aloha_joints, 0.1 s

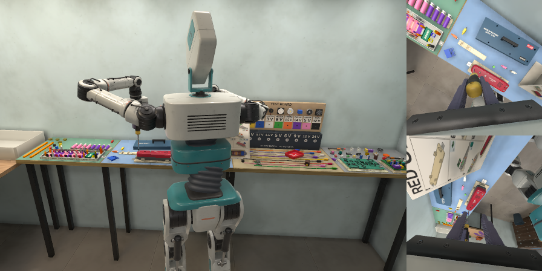R joints 74 38 -62 115 -82 70 -17, 399 18 242, 0 68 -73, -100 0 0, 44. L joints 124 58 -114 108 108 -90 72, 424 289 224, 0 0 -100, 42 -91 0, 35. Torso joints 380. Base. Camera -1049 264 712, 91 -23 -35, -24 -97 2
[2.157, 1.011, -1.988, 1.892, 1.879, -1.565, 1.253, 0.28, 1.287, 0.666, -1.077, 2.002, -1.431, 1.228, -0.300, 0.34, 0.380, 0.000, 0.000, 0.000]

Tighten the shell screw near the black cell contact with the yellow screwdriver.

[2.128, 1.021, -1.969, 1.886, 1.868, -1.570, 0.880, 0.01, 1.287, 0.664, -1.078, 1.999, -1.431, 1.228, -0.301, 0.34, 0.381, 0.000, 0.000, 0.000]
